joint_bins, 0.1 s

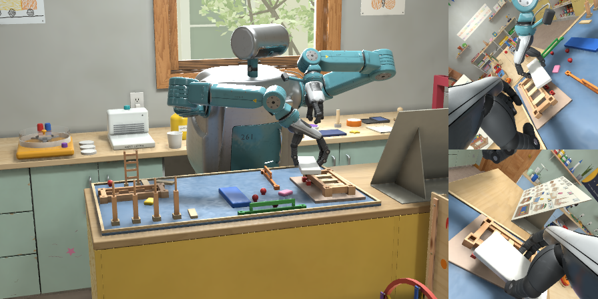R joints 122 27 -102 87 113 -50 -13, 579 -31 104, 0 0 -100, 38 93 0, 53, tips 15 11 124, 24 79 125, 6 79 125. L joints 130 36 -81 134 85 -91 87, 417 82 180, 0 0 -100, -98 21 0, 24, tips 16 -20 106, 17 -74 107, 6 -44 74. Torso joints 176. Base. Camera 2159 -974 591, -89 38 -24, 39 92 -1

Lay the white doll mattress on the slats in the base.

121 116 133 116 129 126 117 102 128 128 128 128 128 128 128 128 128 128 128 128 128 128 128 128 64 128 128 128 128 128 128 128 128 128 128 128 128 128
